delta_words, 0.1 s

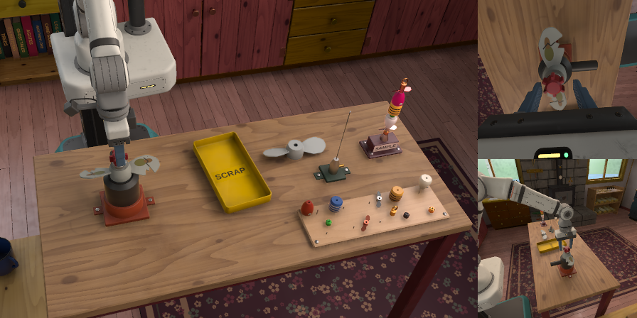R -205 979 915, 1 100 -1, -30 1 96, 54. Camera 1176, 5 73 68, 100 -7 0

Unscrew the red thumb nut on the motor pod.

R down 11 near 3 tipaway 0
